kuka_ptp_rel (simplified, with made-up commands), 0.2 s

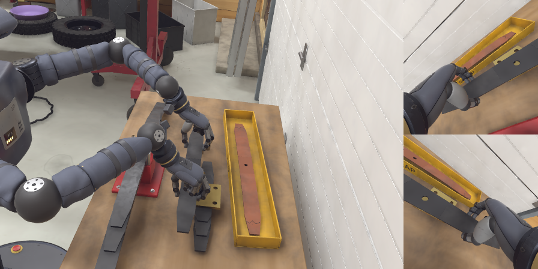R joints 92 27 -85 83 -120 73 -122, 671 -90 127, 2 3 -100, 100 3 2, 44, tips 15 15 125, 24 74 125, 6 74 125, -10 42 56, -22 41 51. L joints 102 37 -100 88 68 -65 61, 662 161 127, 2 -3 -100, -100 -3 -2, 44, tips 15 -16 124, 24 -75 125, 6 -75 126, -10 -43 56, -22 -42 51. Torso joints 595. Base. Camera 731 -982 892, -4 85 -53, 99 10 8

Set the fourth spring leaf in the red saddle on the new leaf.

R: PTP_REL {A1 2.17, A2 0.66, A3 0.77, A4 8.30, A5 0.60, A6 5.56, A7 6.27}
R: GRIP(29.3)
L: PTP_REL {A1 3.64, A2 6.33, A3 0.03, A4 9.48, A5 1.12, A6 -3.13, A7 1.94}
L: GRIP(28.9)
